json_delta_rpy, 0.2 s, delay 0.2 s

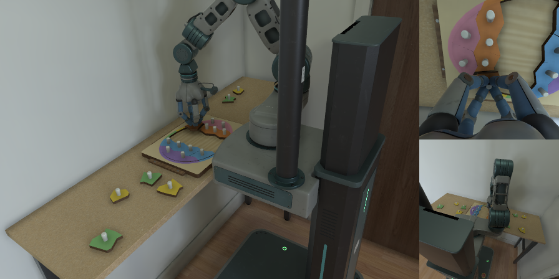R 409 -58 847, 0 0 -100, 63 78 0, 8, tips 0 -14 157, 14 0 157, 0 13 158, -14 0 157. Base. Camera -339 800 1454, 53 -67 -52, -81 -58 -8

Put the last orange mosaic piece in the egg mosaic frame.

{"arm": {"position": {"x": -0.5, "y": -2.9, "z": -2.3}, "rotation": {"roll": 0.0, "pitch": 0.0, "yaw": -0.3}, "grip": 0.00}}
